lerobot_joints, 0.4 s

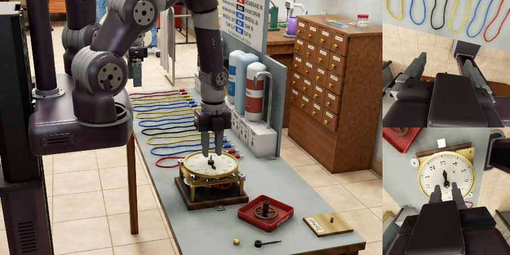R joints -18 35 18 116 0 11 108, 372 -90 137, 0 0 -100, -100 1 0, 28. L joints 43 -1 32 127 0 22 -44, 238 356 235, 0 -1 -100, -1 -100 1, 94. Torso joints 778. Base. Camera -47 -1241 711, 27 88 -38, 96 -29 1
{"right_j1.pos": -17.5, "right_j2.pos": 35.2, "right_j3.pos": 17.7, "right_j4.pos": 115.9, "right_j5.pos": -0.1, "right_j6.pos": 11.2, "right_j7.pos": 108.5, "right_grip.pos": 30, "left_j1.pos": 43.4, "left_j2.pos": -0.7, "left_j3.pos": 32.3, "left_j4.pos": 126.5, "left_j5.pos": 0.2, "left_j6.pos": 22.1, "left_j7.pos": -44.0, "left_grip.pos": 100, "t1.pos": 778.4, "forward.pos": 0.0, "left.pos": 0.0, "turn_left.pos": 0.0}

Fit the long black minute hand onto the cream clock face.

{"right_j1.pos": -3.9, "right_j2.pos": 34.5, "right_j3.pos": 18.4, "right_j4.pos": 116.6, "right_j5.pos": -1.2, "right_j6.pos": 10.6, "right_j7.pos": 77.6, "right_grip.pos": 30, "left_j1.pos": 43.3, "left_j2.pos": -0.6, "left_j3.pos": 32.3, "left_j4.pos": 126.5, "left_j5.pos": 0.2, "left_j6.pos": 22.2, "left_j7.pos": -44.0, "left_grip.pos": 100, "t1.pos": 778.3, "forward.pos": 0.0, "left.pos": 0.2, "turn_left.pos": 0.0}
